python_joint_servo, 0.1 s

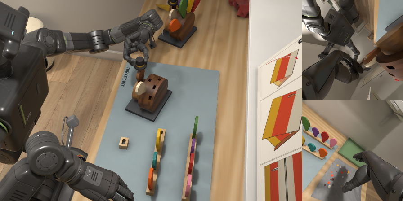R joints 122 65 -72 110 -94 97 -136, 465 -301 292, 0 0 -100, 100 0 0, 96, tips 15 -12 123, 21 106 124, 4 106 125, -13 107 122, -28 104 102. L joints 38 48 2 97 144 -95 -153, 428 239 223, 43 -90 8, 89 44 11, 25, tips 18 -25 125, 22 -66 125, 5 -64 125, -10 -40 66, -21 -39 59. Torso joints 185. Base. Camera 634 -600 1073, -12 61 -78, 98 19 0
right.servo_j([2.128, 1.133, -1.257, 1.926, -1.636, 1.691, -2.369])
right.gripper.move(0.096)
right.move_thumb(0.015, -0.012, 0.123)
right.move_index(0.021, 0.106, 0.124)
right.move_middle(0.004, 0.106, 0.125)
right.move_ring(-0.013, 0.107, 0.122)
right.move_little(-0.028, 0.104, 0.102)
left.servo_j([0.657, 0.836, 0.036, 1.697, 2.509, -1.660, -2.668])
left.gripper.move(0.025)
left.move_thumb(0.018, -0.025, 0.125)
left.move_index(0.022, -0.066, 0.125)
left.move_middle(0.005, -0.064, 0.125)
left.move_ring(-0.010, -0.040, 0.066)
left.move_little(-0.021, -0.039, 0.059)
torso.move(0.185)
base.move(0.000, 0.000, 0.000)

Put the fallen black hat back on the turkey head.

left.servo_j([0.642, 0.816, 0.044, 1.698, 2.511, -1.653, -2.664])
left.gripper.move(0.010)
left.move_thumb(0.017, -0.033, 0.124)
left.move_index(0.021, -0.061, 0.124)
left.move_middle(0.004, -0.060, 0.123)
left.move_little(-0.022, -0.039, 0.060)
